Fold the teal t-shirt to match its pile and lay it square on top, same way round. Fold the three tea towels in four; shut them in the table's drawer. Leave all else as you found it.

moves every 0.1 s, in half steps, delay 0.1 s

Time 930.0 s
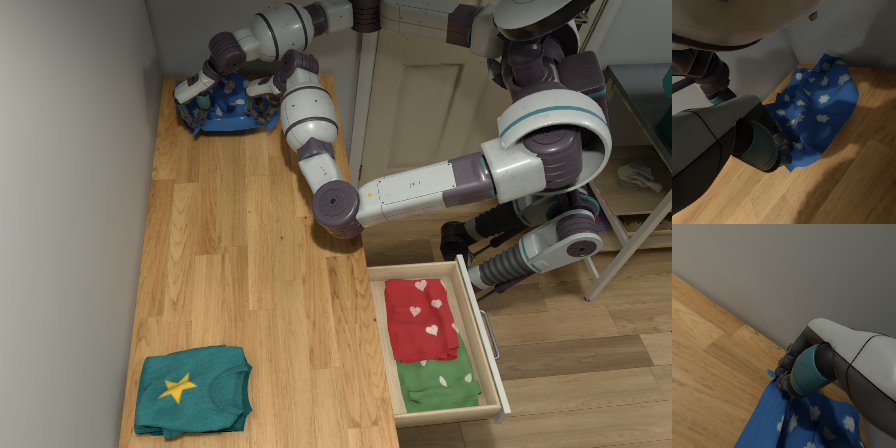C552 R403780564498600500402498482000t520546653i530562654m508563655e529718627 L455780574498600500596501472000t520453654i529436655m504441653e511747455

R501478496 L503478493
R505454491500500503500 L506456487500500503500
R506438487499500504500 L509440482502500504500
R508440486499500504500 L509444482502500504500
R506440487499502504500e502472510 L508442483502500504500e491474482
R504442488499500504500e501470508 L507444485500500503500e490472484
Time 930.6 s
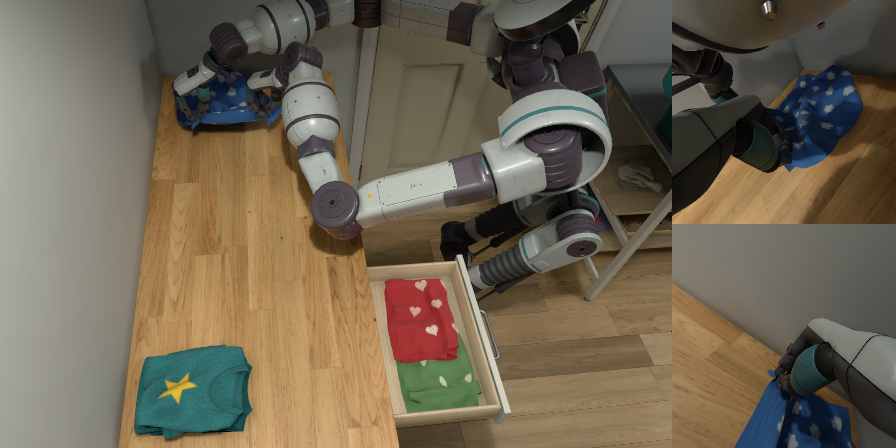C552 R404769562496600499402496482000t520546653i530562654m508563655e529714628 L456770570496600501596504472000t520453654i529436655m504441653e510744452

R504444488499500504500e502472507 L507444482500500503500e491474485
R506442489499500504500 L507446482500500503500e494478485
R507442488499502504500 L507442482502500504500e494476485
R506442487 L508442483502500504500e493476487
R504442488500500503500 L508444483e493476487
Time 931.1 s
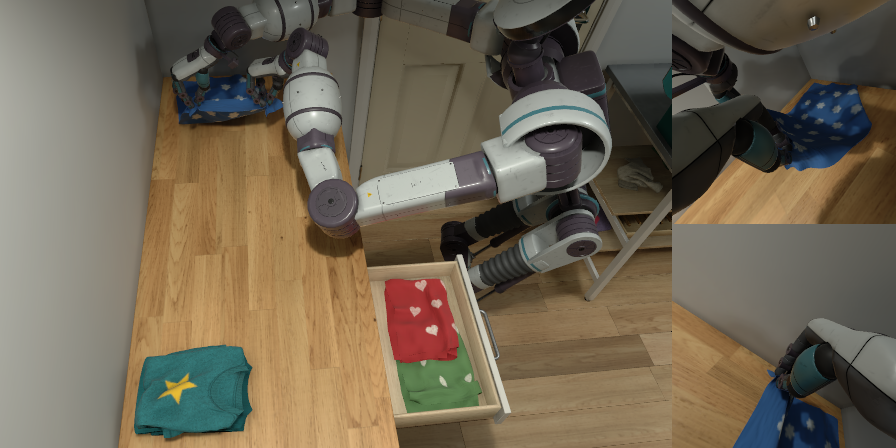C552 R405755559492600499402491483000t520546653i530562654m508563655e530707631 L457756566492600502596508472000t520453654i529436655m504441653e508737448

R504442488499500504500 L508444483500500503500e493474489
R506442489 L507442482502500504500e494474488
R507442488499502504500 L508444483502500504500e494474488
R506442487499502504500 L508444483500500503500
R506442487499500504500 L507442482500500503500
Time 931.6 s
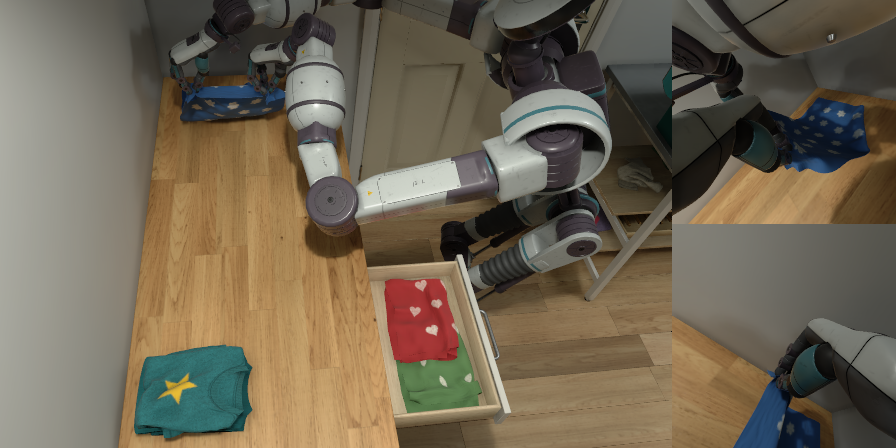C552 R407740556489599498402488484000t520546653i530562654m508563655e530701631 L459741562489599504595512472000t520453654i529436655m504441653e506731444

R507444485499500504500 L510444478502500504500
R511448483499500504500 L513448474502500504500
R511446480501502506500 L513448472501502506500
R511446480501502506500e498472496 L513446472
R512448479499502504500e500472497 L513448472500502503500
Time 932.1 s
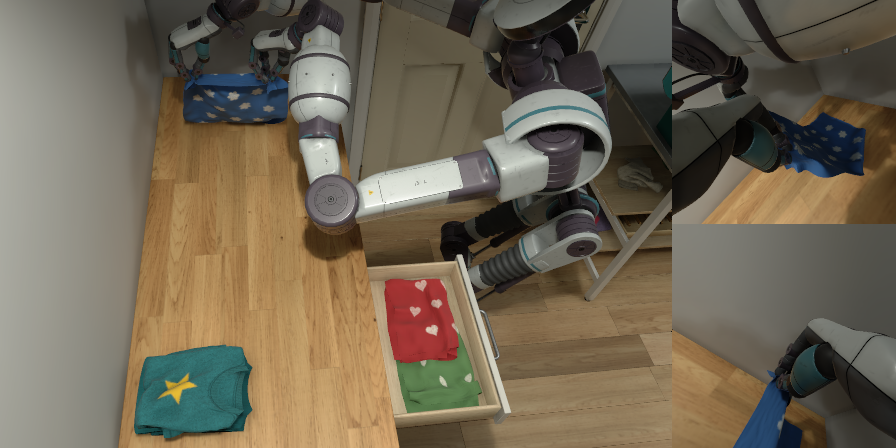C552 R409726552484599498402484485000t520546653i530562654m508563655e530696631 L461727556485599505595516472000t520453654i529436655m504441653e505726441

R512448479499500504500e500474497 L513448472502502504500
R511450480499500504500e500478497 L513450472502502504500
R511448480501500506500e500476497 L514448473502502504500e499472476
R512446482501502506500e498474493 L513448472502502504500
R513448480499502504500e498478493 L513448472502502504500
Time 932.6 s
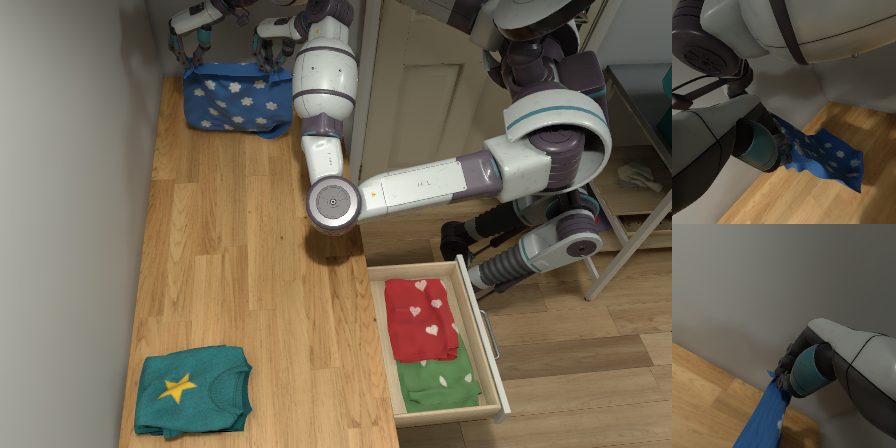C552 R412712547480598497403480486000t520546653i530562654m508563655e530689630 L464714549481598506593520471000t520453654i529436655m504441653e505720435

R511448480499502504500e501478496 L513446472502502504500
R511452480499500504500e499478494 L513450472500502503500
R508446481499500507500 L513446472499502504500
R511446480 L514448473502500504500
R513446480501502506500 L514448473502500504500
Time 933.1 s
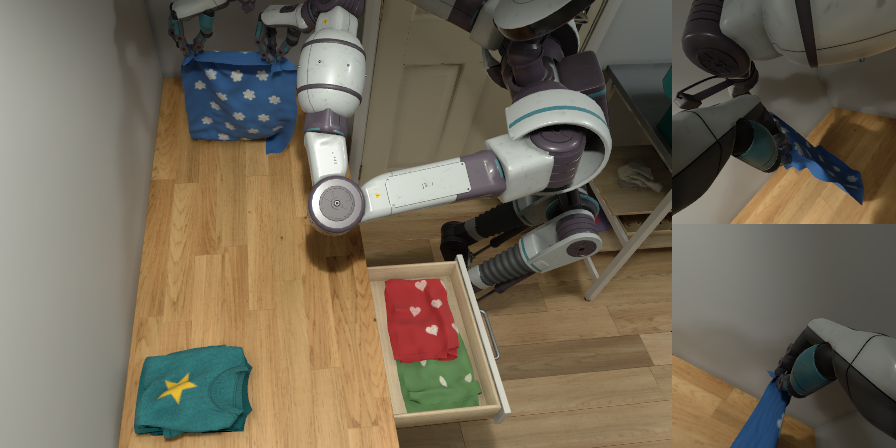C552 R415699542476597497404476488000t520546654i530562654m508563655e530683629 L467700542477597508592524469000t520453654i529436655m504441653e506713429

R512446479499502504500 L513448472502502504500
R511450480499502504500 L513446472501502506500
R509448482499502504500e500470490 L513448472e500486490
R511448480501500506500e500468490 L514448473500502503500e503472480
R511448480501500506500e500472490 L514448473502502504500e506466474
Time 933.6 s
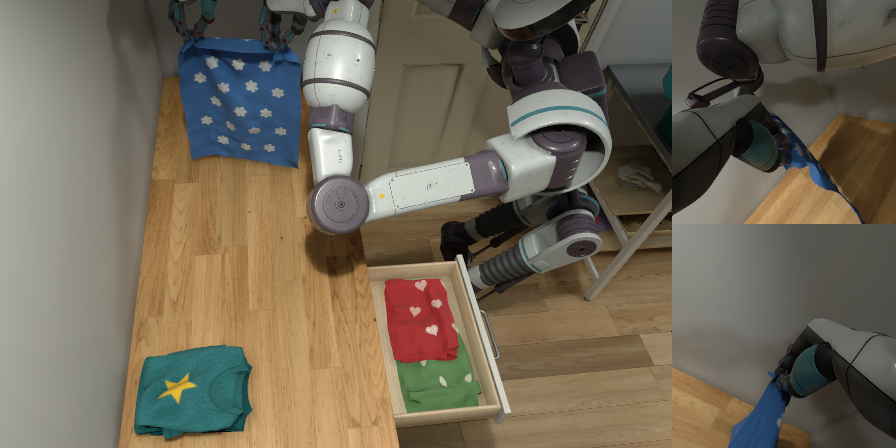C552 R418686537472596497405472489000t520546654i530562654m508563655e529677626 L470687535473596509591529469000t520453654i529436655m504441653e506708425

R511448480501502506500e498474486 L514446470501502506500
R511452480499502504500e500480490 L514452473502502504500
R504468488e501484493 L508468483
R500488497
L499502502
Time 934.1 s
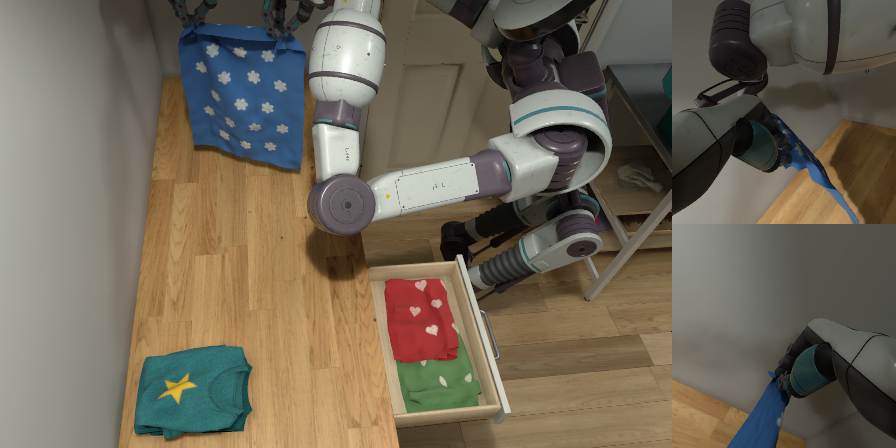C552 R420674532468595497406468490000t520546654i530562654m508563655e529671623 L473675528469595511589533468000t520453654i529436655m504441653e507701421

hold
hold
hold
hold
hold
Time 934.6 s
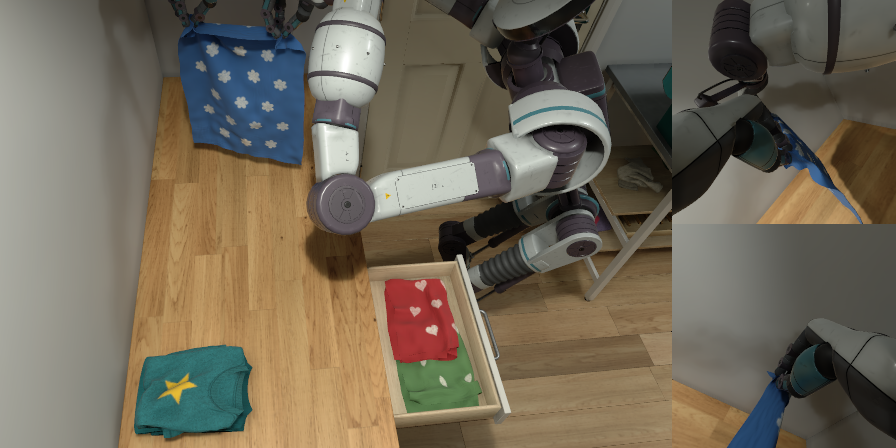C552 R420673532468595497406468490000t520546654i530562654m508563655e529671623 L473675528470595511589532468000t520453654i529436655m504441653e507701421

B500501501
B499505506
B496512515
B493520526
B491527534
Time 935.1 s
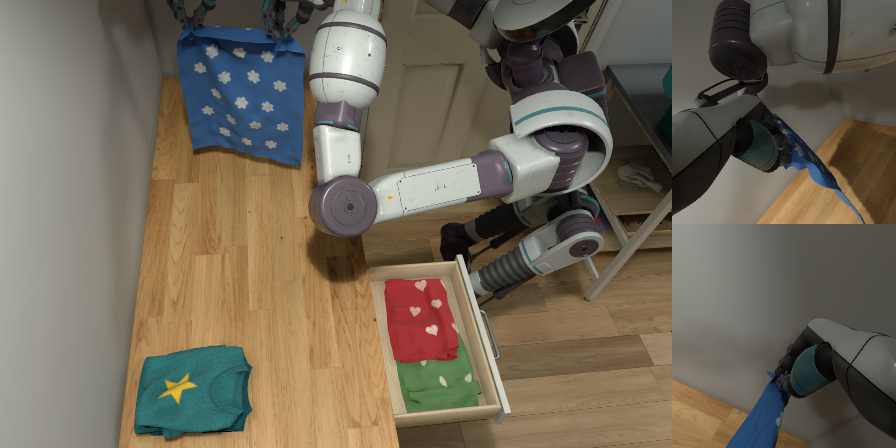C552 R420674528469595496406468489000t520546654i530562654m508563655e527671619 L473675525469595510590532469000t520453654i529436655m504441653e509701416

B489532539
B489533541
B489531539
B491527534
R498502509499500502500 B493521526
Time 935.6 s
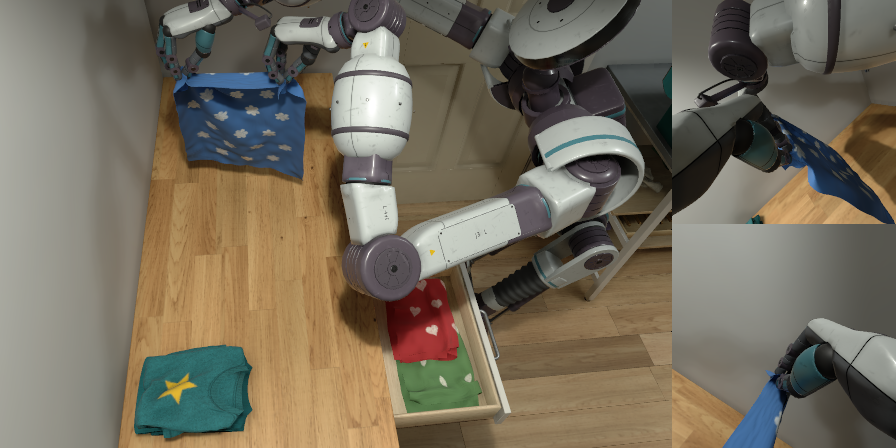C552 R425673480469595492408468476000t520546654i530562654m508563655e518671587 L477675484468595507593533482000t520453654i529436655m504441653e527701384

B496513517
R495502509
hold
hold
hold
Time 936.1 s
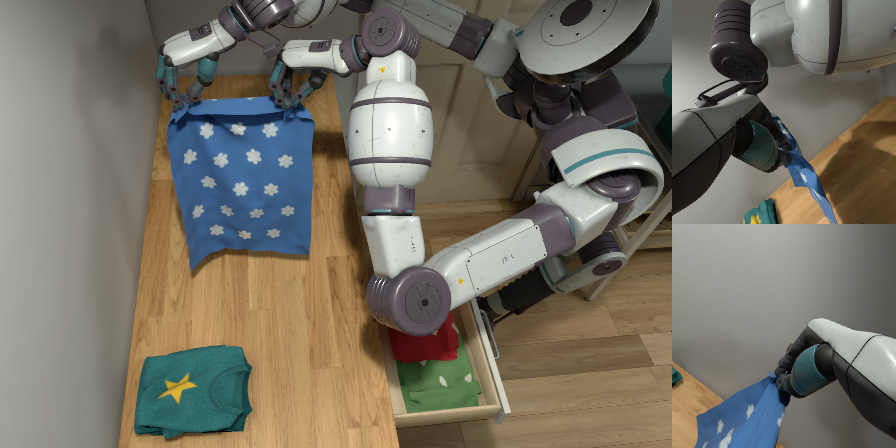C552 R428673462469595491410468471000t520546654i530562654m508563655e516671574 L480675469468595505594533487000t520453654i529436655m504441653e536701371

hold
hold
hold
hold
hold
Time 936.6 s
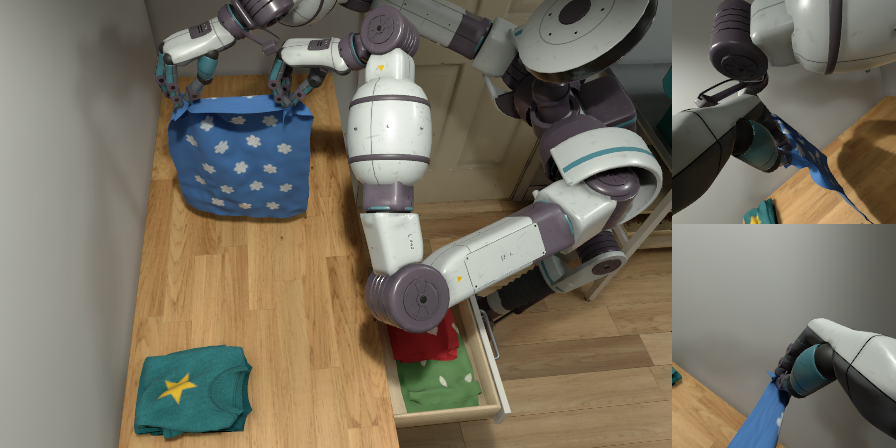C552 R428673462469595490410468471000t520546654i530562654m508563655e516671574 L480675470468595505594533487000t520453654i529436655m504441653e536701372

R499500502 L499500502
hold
hold
hold
hold
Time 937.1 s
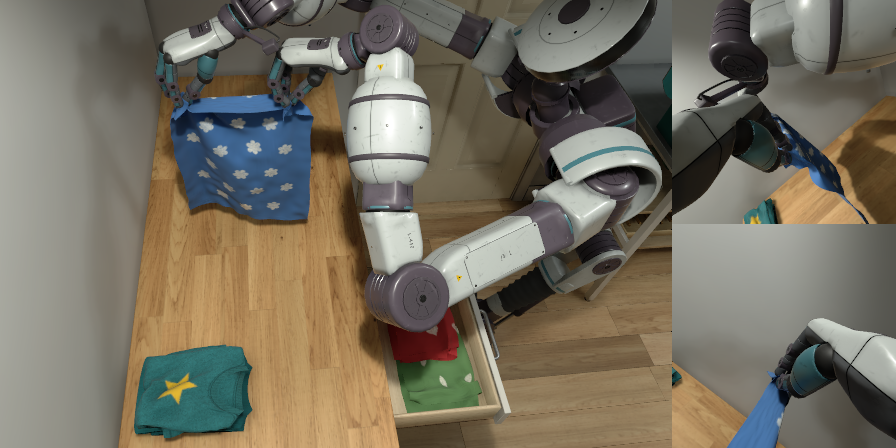C552 R428673463469595490410468472000t520546654i530562654m508563655e516671574 L480675470468595505594532486000t520453654i529436655m504441653e536701372

hold
hold
R500500500
hold
hold
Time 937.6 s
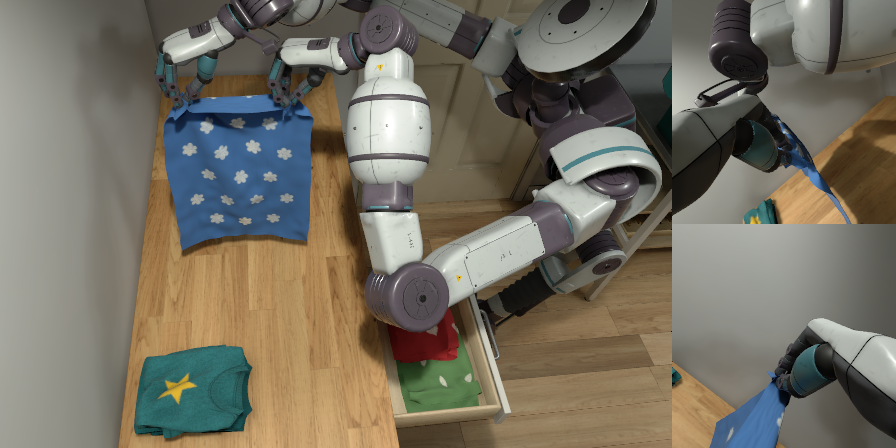C552 R428673463469595490410468472000t520546654i530562654m508563655e516671574 L480675470468595505594532487000t520453654i529436655m504441653e536701372

hold
hold
hold
hold
hold
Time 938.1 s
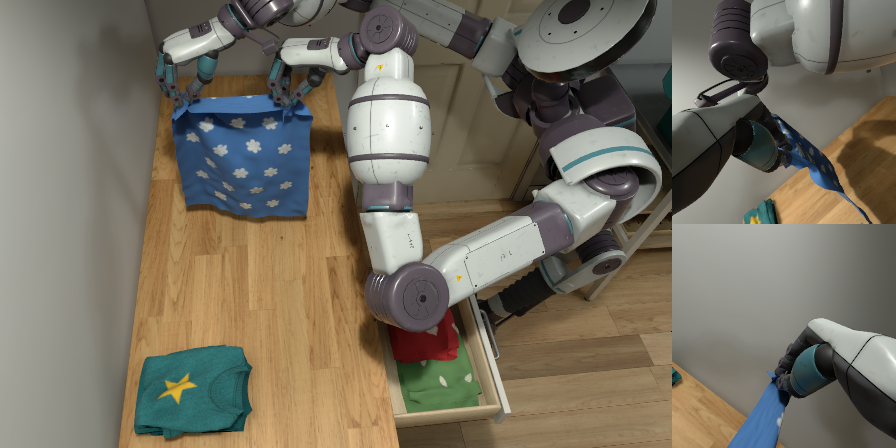C552 R428673463469595490410468472000t520546654i530562654m508563655e516671574 L480675470468595505594532487000t520453654i529436655m504441653e536701372

hold
hold
hold
hold
hold
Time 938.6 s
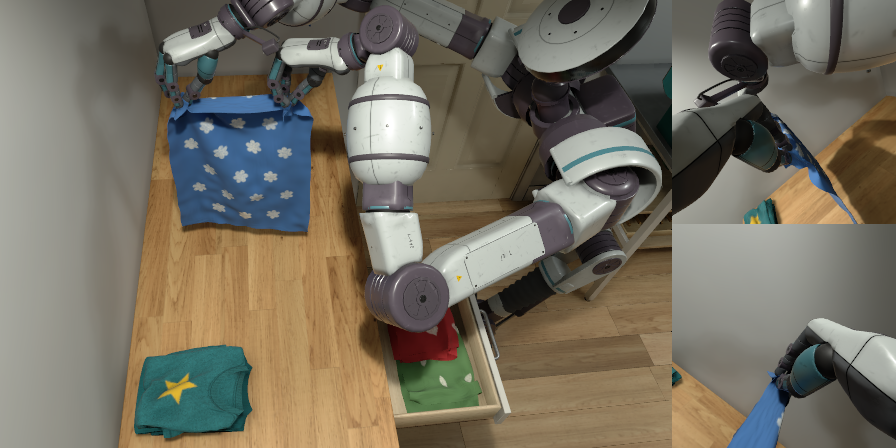C552 R428673463469595490410468472000t520546654i530562654m508563655e516671574 L480675470468595505594532487000t520453654i529436655m504441653e536701372

hold
hold
hold
hold
hold
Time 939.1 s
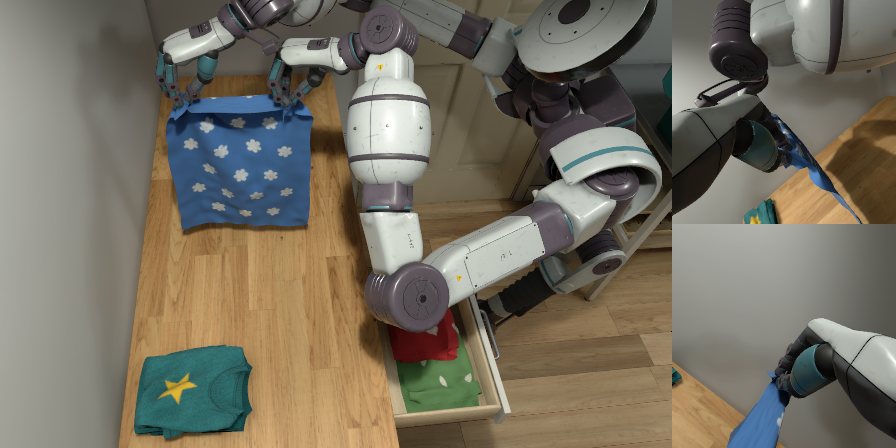C552 R428673463469595490410468472000t520546654i530562654m508563655e516671574 L480675470468595505594532487000t520453654i529436655m504441653e536701372

hold
hold
hold
hold
hold
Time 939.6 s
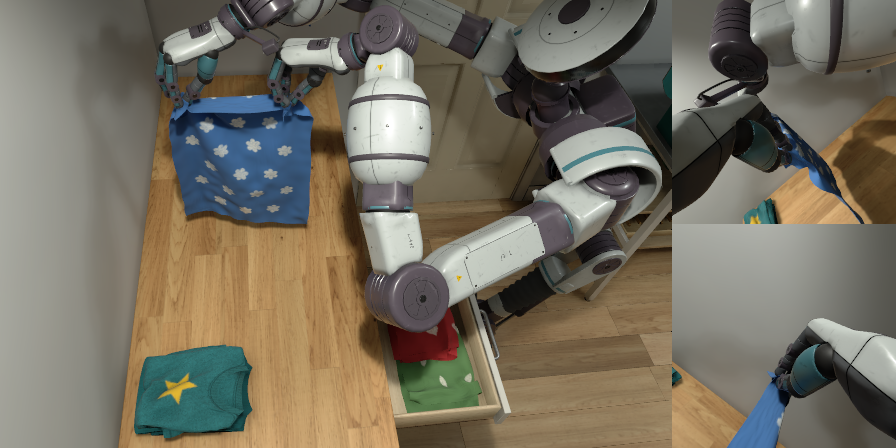C552 R428673463469595490410468472000t520546654i530562654m508563655e516671574 L480675470468595505594532487000t520453654i529436655m504441653e536701372

hold
hold
hold
hold
hold
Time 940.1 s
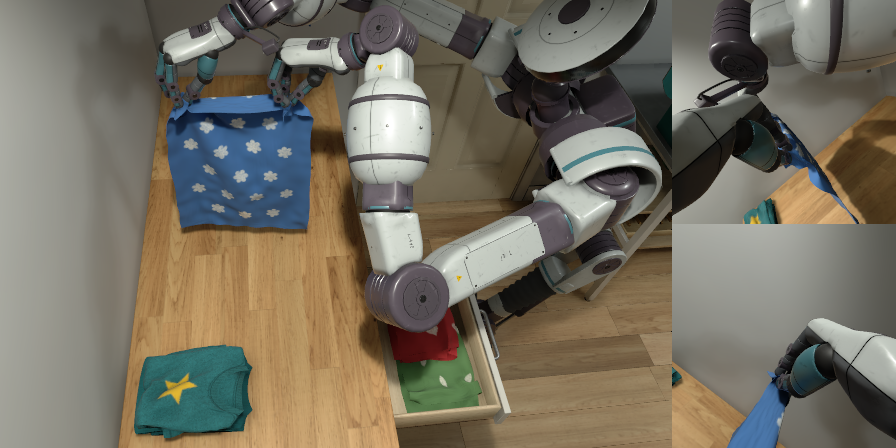C552 R428673463469595490410468472000t520546654i530562654m508563655e516671574 L480675470468595505594532487000t520453654i529436655m504441653e536701372

hold
hold
hold
hold
hold
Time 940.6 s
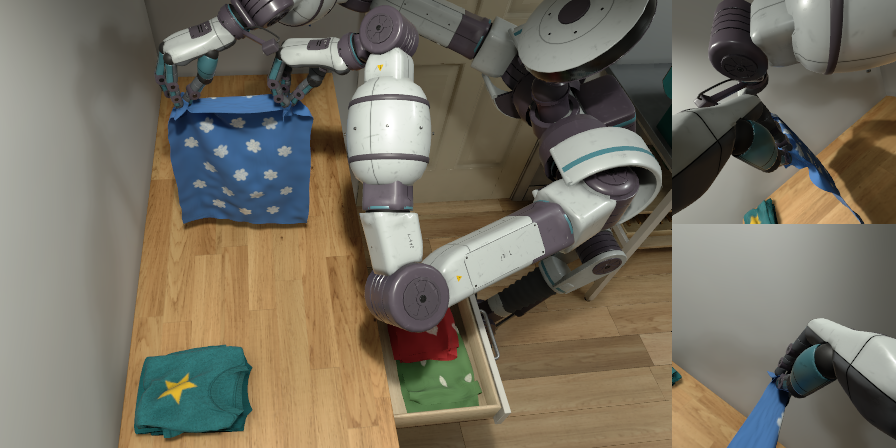C552 R428673463469595490410468472000t520546654i530562654m508563655e516671574 L480675470468595505594532487000t520453654i529436655m504441653e536701372

hold
hold
hold
hold
hold
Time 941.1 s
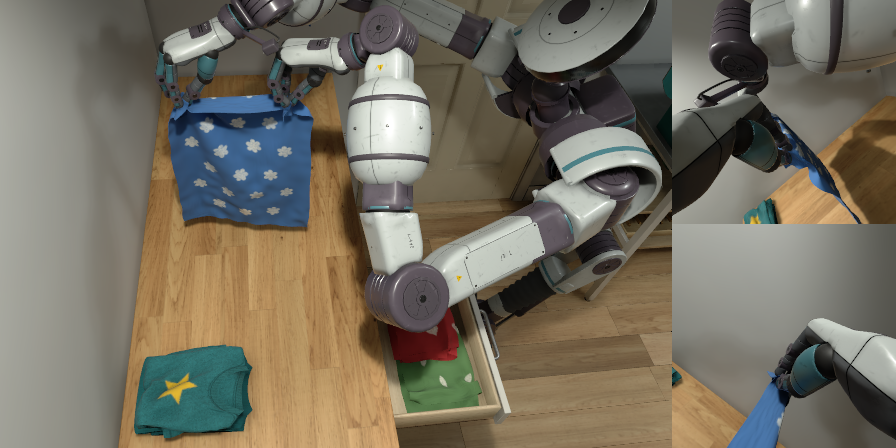C552 R428673463469595490410468472000t520546654i530562654m508563655e516671574 L480675470468595505594532487000t520453654i529436655m504441653e536701372

hold
hold
hold
hold
hold
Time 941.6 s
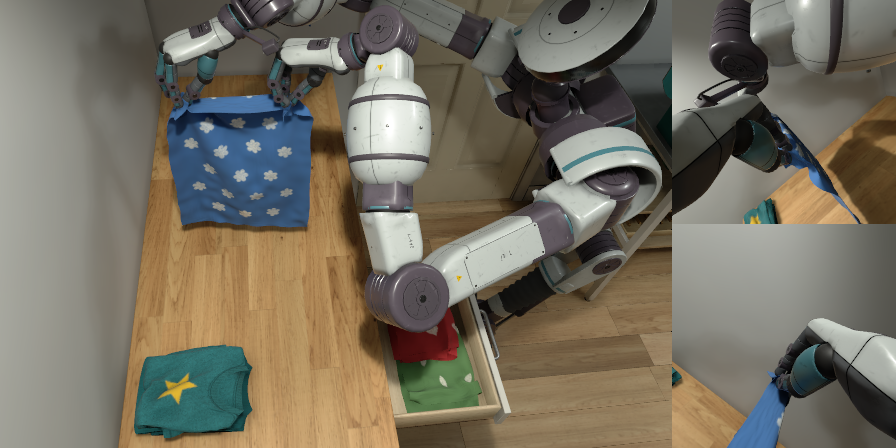C552 R428673463469595490410468472000t520546654i530562654m508563655e516671574 L480675470468595505594532487000t520453654i529436655m504441653e536701372

hold
hold
hold
hold
hold
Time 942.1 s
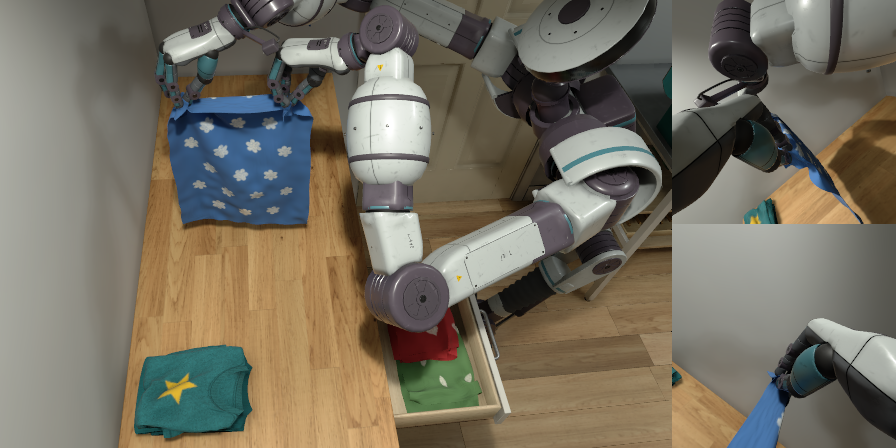C552 R428673463469595490410468472000t520546654i530562654m508563655e516671574 L480675470468595505594532487000t520453654i529436655m504441653e536701372

hold
hold
hold
hold
hold
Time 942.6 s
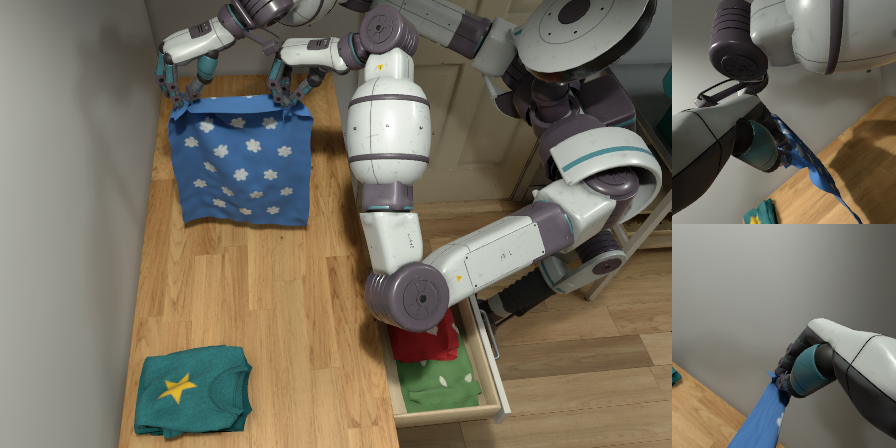C552 R428673463469595490410468472000t520546654i530562654m508563655e516671574 L480675470468595505594532487000t520453654i529436655m504441653e536701372

R502500488 L504500488
R505502478 L506502477
R508502468 L508502468
R506502467 L508502468
R505502468 L508502471
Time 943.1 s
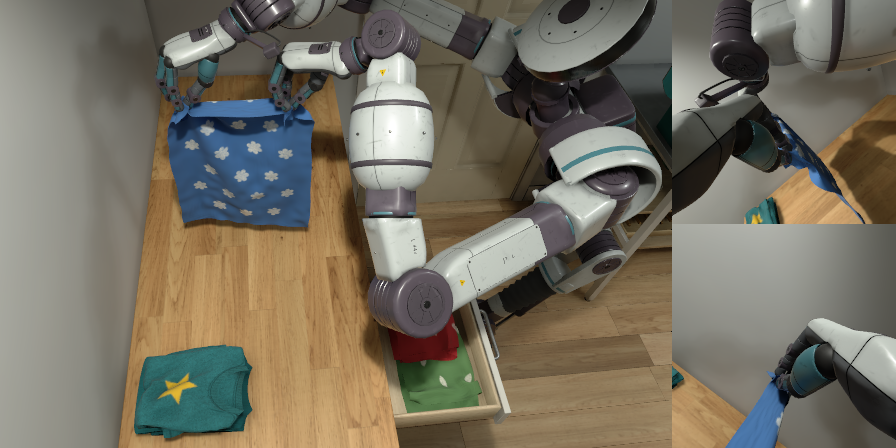C552 R429674460469595490410468472000t520546654i530562654m508563655e515671572 L481675466468595505594533487000t520453654i529436655m504441653e538702369

R504504473 L507502472
R507504472 L506502474
R507502469e498490480 L507502472
R507502469e498490480 L507502469500498500500
R507500469 L508502468
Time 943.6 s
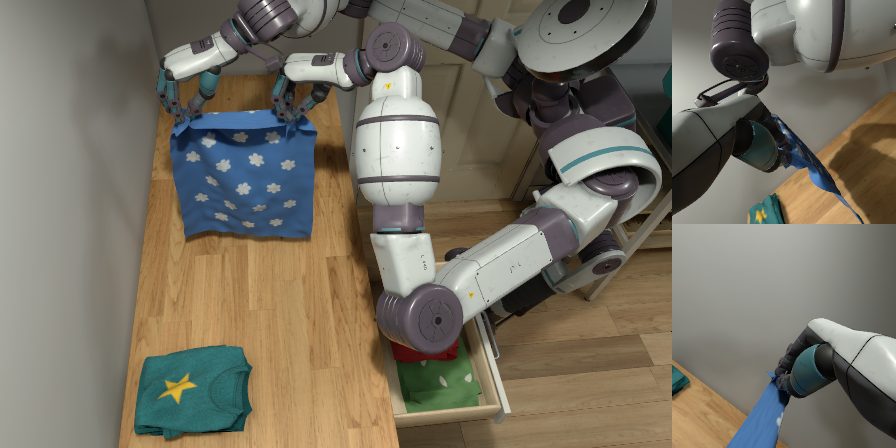C552 R431674452469595490410468472000t520546654i530562654m508563655e514670566 L482676459468595505594532486000t520453654i529436655m504441653e542704363

R507502469 L507502469
R505502471500502500500 L507502472498500499500
R505504471 L507502472
R505504471 L507502469
R505502471 L507502469
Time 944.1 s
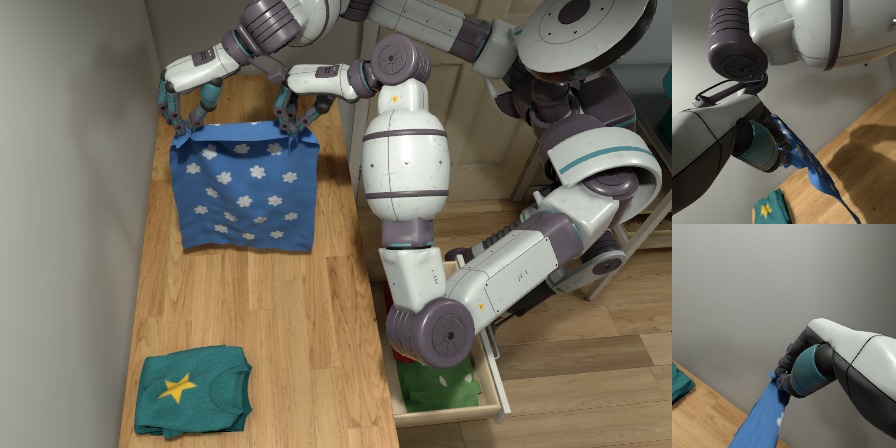C552 R432675445469595490409468472000t520546654i530562654m508563655e513669560 L484676452468595504594532487000t520453654i529436655m504441653e546705357

R507502469 L508500471
R507502469 L508502471
R507502472 L507502472500498500500
R505502471e499492479 L505502471e523502475
R505502471 L505502471
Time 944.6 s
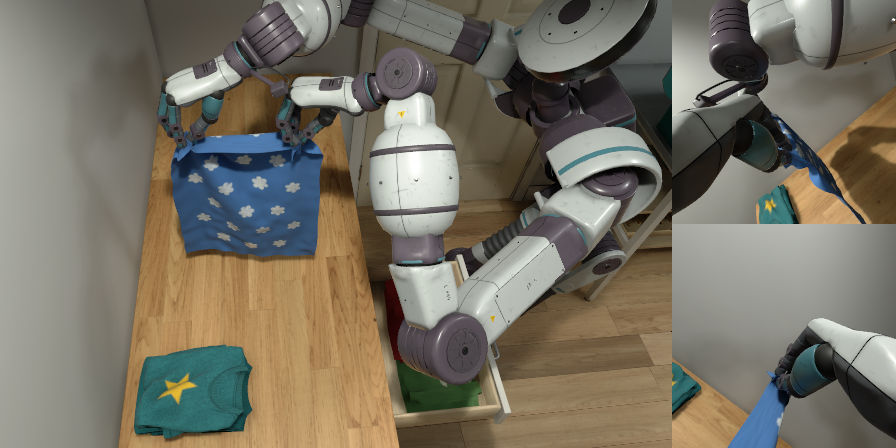C552 R434675437470595490409468472000t520546654i530562654m508563655e512669554 L486677444468595504594532487000t520453654i529436655m504441653e551707352

R505502471 L508502471
R508502471 L508502471
R507502469 L505502471
R504502473 L505502471
R504502483
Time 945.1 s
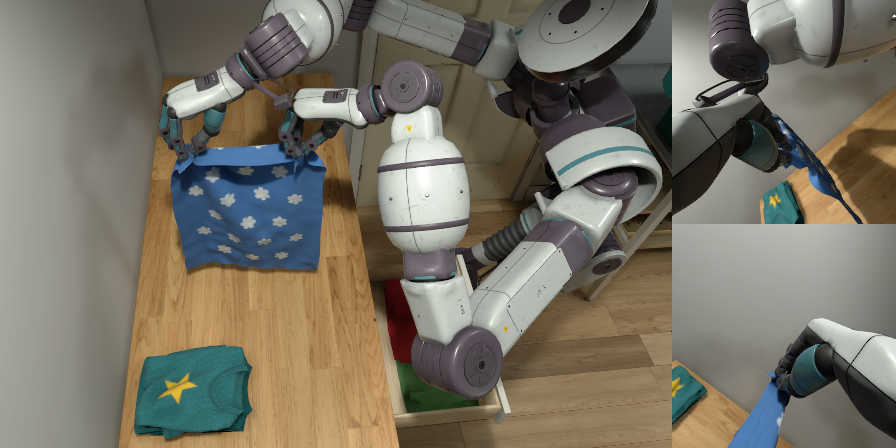C552 R436676429469595490409468472000t520546654i530562654m508563655e512668547 L487677436468595504594533488000t520453654i529436655m504441653e557708346

L502500494
hold
hold
hold
hold
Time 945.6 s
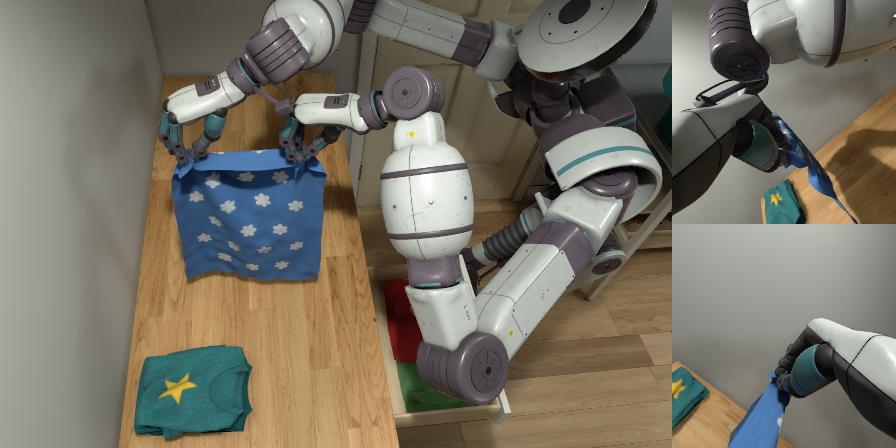C552 R436676427469595490409468472000t520546654i530562654m508563655e511668546 L488678434468595504594533488000t520453654i529436655m504441653e558709345

hold
hold
hold
L502498501
L503498500
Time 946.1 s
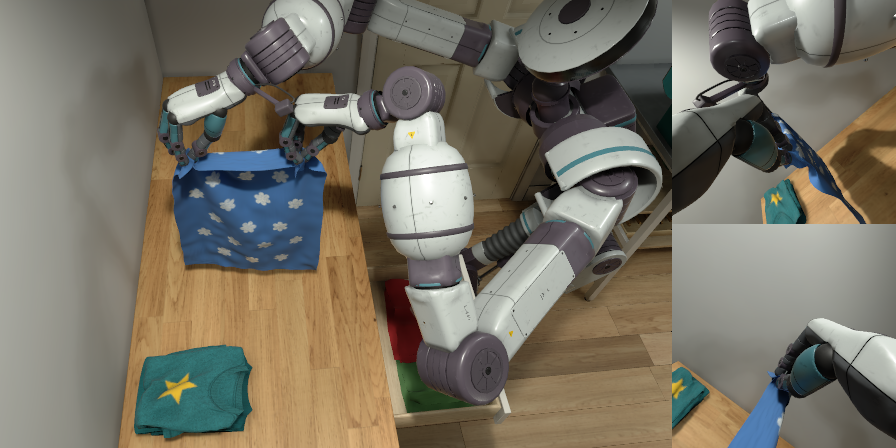C552 R436676427469595490409468472000t520546654i530562654m508563655e511668546 L488678434468595504594533488000t520453654i529436655m504441653e558709345

hold
hold
hold
hold
R499512502 L499512502
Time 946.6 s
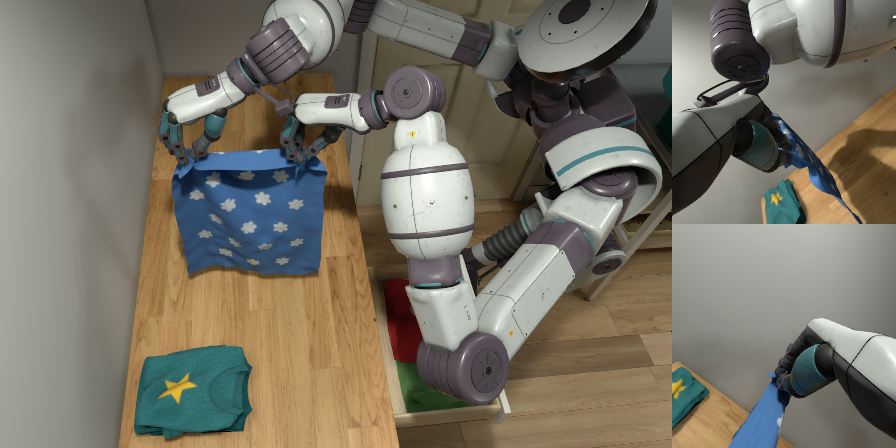C552 R437676427469595490409468472000t520546654i530562654m508563655e511668546 L488677434468595504594533488000t520453654i529436655m504441653e558709345

R497524503500502500500 L499524504500500497500
R496534505e498510509 L499534504
R497532503 L498532506500500497500
R499532504501500498500 L501534506
R499530504 L502530507501500498500
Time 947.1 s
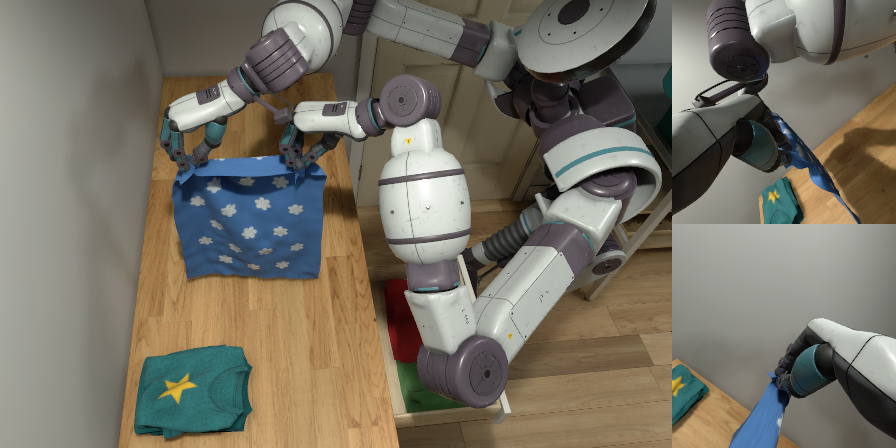C552 R436682428469595491409468473000t520546654i530562654m508563655e511670547 L487683435469595504594531488000t520453654i529436655m504441653e559712344

R499532504501502498500 L502532504500500497500
R499534504501502498500 L499532504e508512496
R499532504 L499530504500500497500e508510496
R497530507501500498500 L499530507e504512501
R497526520 L498526522500500497500e490512510
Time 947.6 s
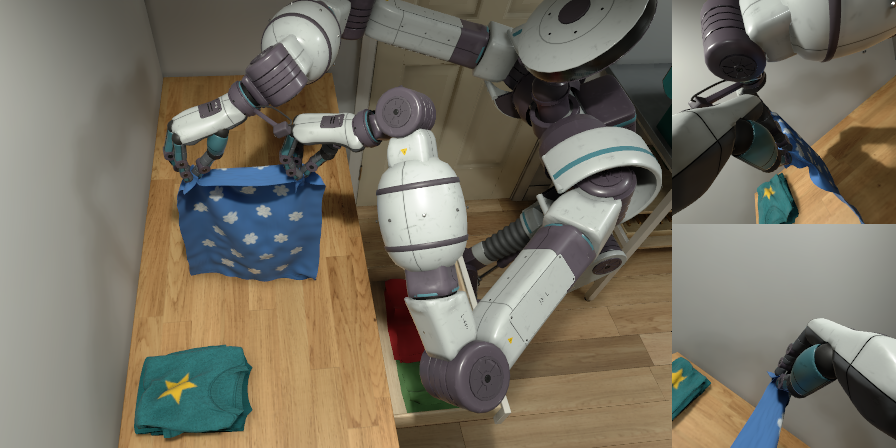C552 R436689429471595492408470474000t520546654i530562654m508563655e510673549 L488691436470595503595530488000t520453654i529436655m504441653e561716344

R494520533500502497500 L495518535500498497500e477504520
R493514543 L493512543
R494512546 L495512545
R493514543501500498500 L496514543500500497500
R493512541e506504538 L495512542
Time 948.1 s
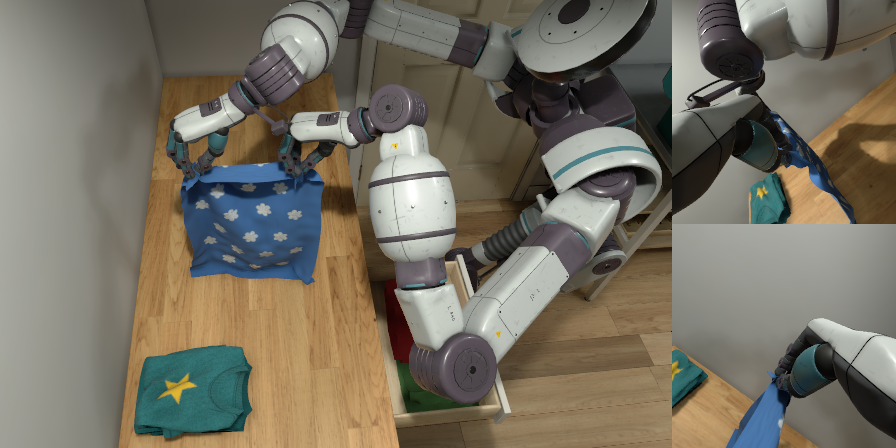C552 R435695437472596492408471475000t520546654i530562654m508563655e510677556 L486696444472596503595528489000t520453654i529436655m504441653e556718348

R494512539501502498500 L493514541
R495512542501502498500 L495514542501500498500
R493514543500502497500 L495512542500498497500
R493514543 L495512542
R493514543501502498500 L495512542500500497500
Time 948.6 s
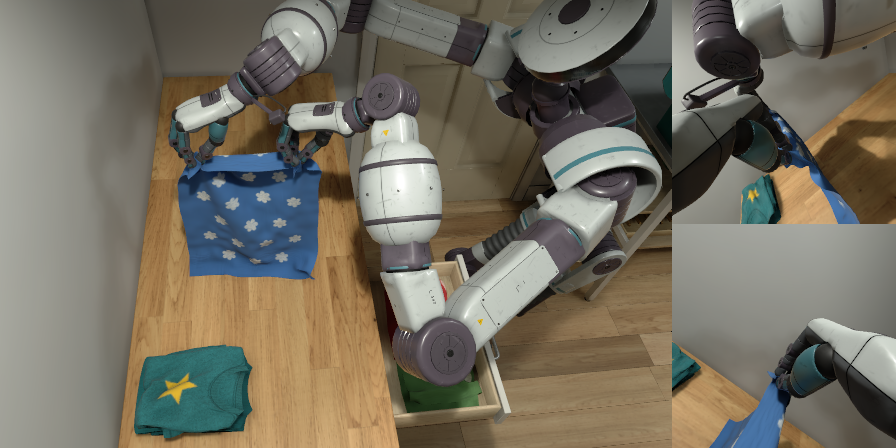C552 R433698447473596493407473476000t520546654i530562654m508563655e512679564 L485700454474596503596526489000t520453654i529436655m504441653e548718357

R493514541 L495514542
R494512539501500498500e509500533 L495514542
R494514539500500497500 L495514542501498498500
R493512543500502497500 L495512542500498497500
R495518542 L495516542
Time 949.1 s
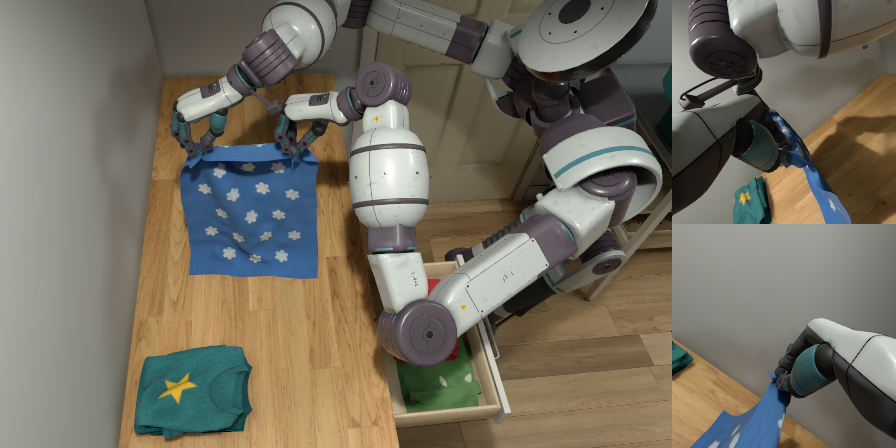C552 R432701457475597494406474476000t520546654i530562654m508563655e514681573 L484703464475597503596525489000t520453654i529436655m504441653e542719365

R493520541501500498500 L494520539
R495528535503500497500 L495528535500500497500e487508520
R495532532 L495530532
R496532530500502497500 L495530532500500497500
R495530532500500497500e508510525 L496530533
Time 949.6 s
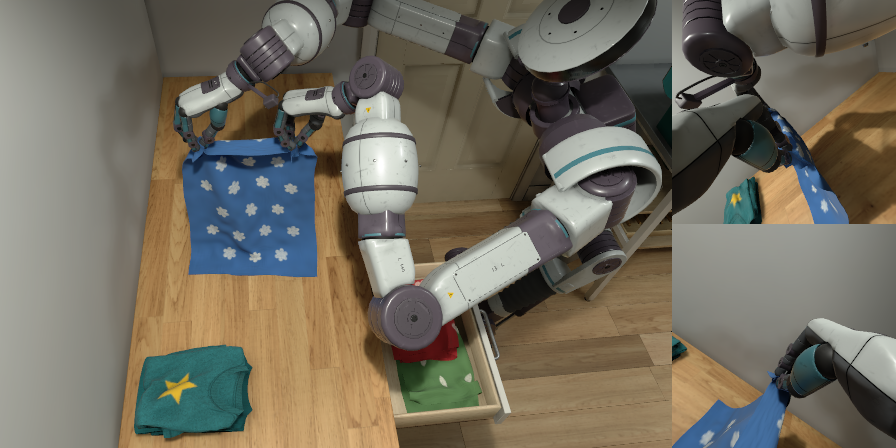C552 R430708468477597495406476477000t520546653i530562654m508563655e515685580 L482709475477597502597523490000t520453654i529436655m504441653e538721372

R495530535500500497500 L495530535500500497500
R495530535501500498500 L495532535500500497500
R495532535501502498500 L495532532501498496500
R495532532501502496500 L495532532
R495530532 L495532532500500497500
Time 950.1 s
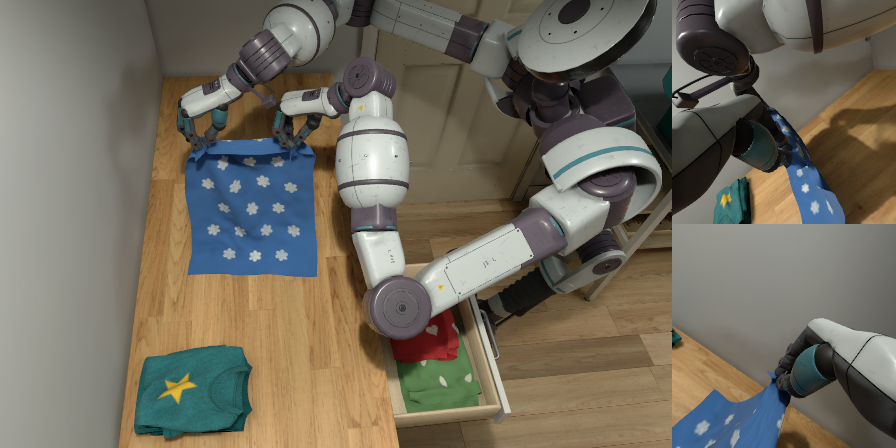C552 R429716476479598495405478478000t520546653i530562654m508563655e518689587 L481717483480598502597520490000t520453654i529436655m504441653e535724379

R494530533500500497500 L496532533500500497500
R495532535501500498500 L496530533500500497500
R495532532503500497500e511508522 L495532535500500497500e492510522
R495530532 L494530533
R495530532500500497500 L495530532500500497500
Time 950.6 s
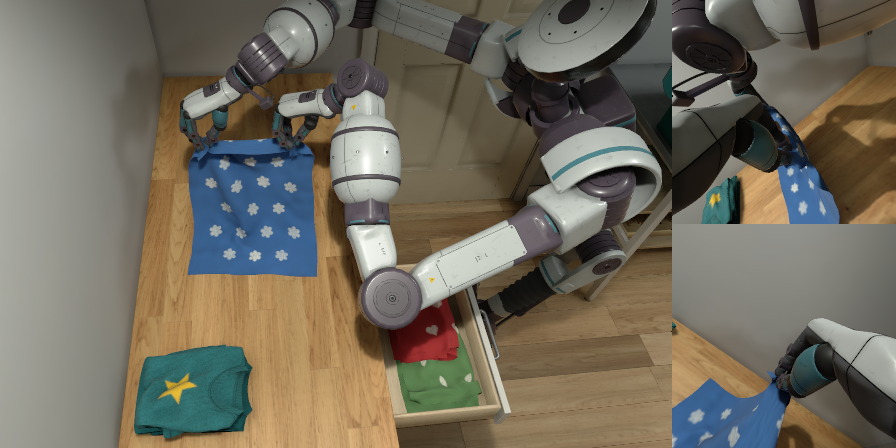C552 R428724485482598496404481478000t520546653i530562654m508563655e520693593 L480725492483598502598518490000t520453654i529436655m504441653e532728386

R496532533500500497500 L495532532
R495532535500502497500 L495532535500500497500
R495532535 L496532533
R495532532501500496500 L496530533500498497500
R496532533 L495530532
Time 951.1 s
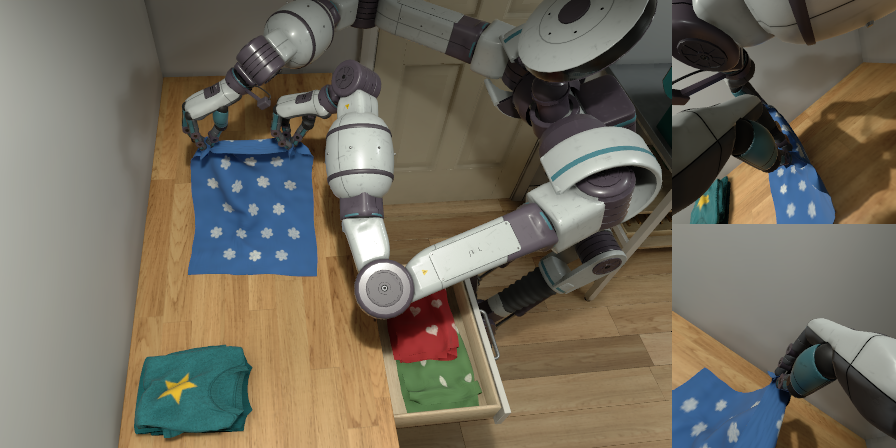C552 R427732493484599496404483479000t520546653i530562654m508563655e523697598 L479733500485599501598515490000t520453654i529436655m504441653e531732392

R495530532e512506520 L495532532500500497500
R495532532501502498500 L496534533500500497500
R495530532501502496500 L496532533e496510525
R496532533 L496530533500500497500e496508525
R495530535 L494530533500500497500e494506523
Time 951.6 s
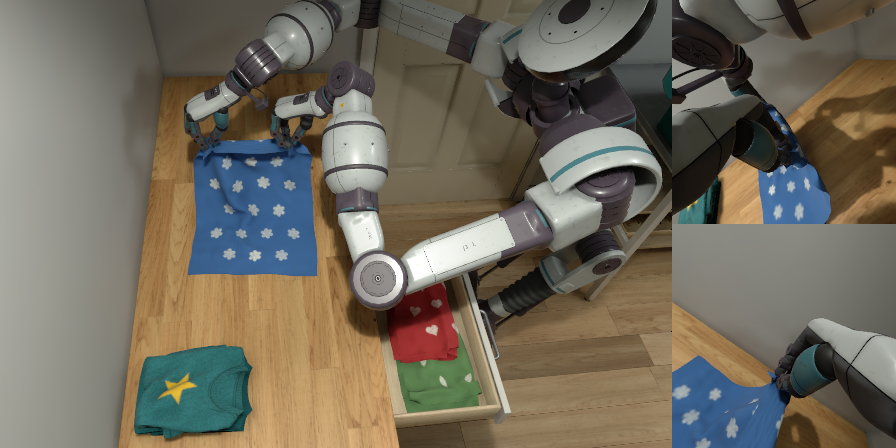C552 R426740501487599497403486479000t520546653i530562654m508563655e526700603 L478741509487599501599513491000t520453654i529436655m504441653e529735400

R495532535501500498500 L494530533e492494519
R495532535 L494532533501500498500e490480512
R495528532500500497500 L495528532501500496500e490482515
R495520532 L496520533e492494522
R495510535501502498500 L496508533
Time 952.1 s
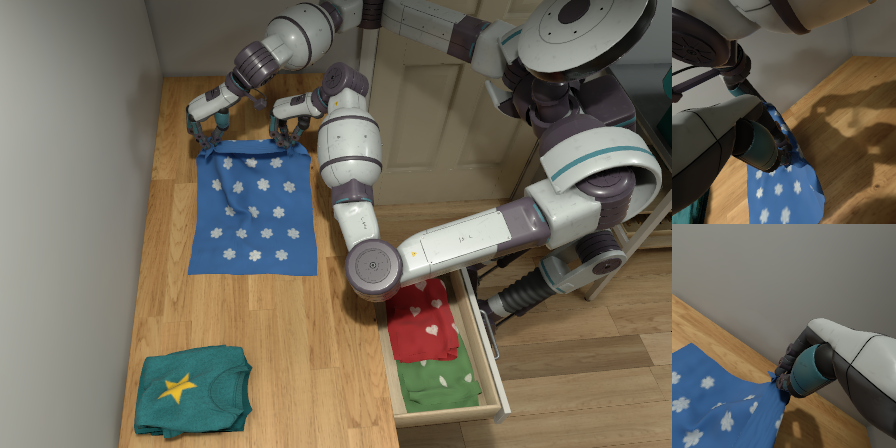C552 R425747509488599498403488479000t520546653i530562654m508563655e529703608 L476749516489599501599511491000t520453654i529436655m504441653e527733405

R495504535 L495502535
R496504533 L496504533
R496504533 L496504533502502501500
R495502535500502500500 L495504535
R495502535 L495504535
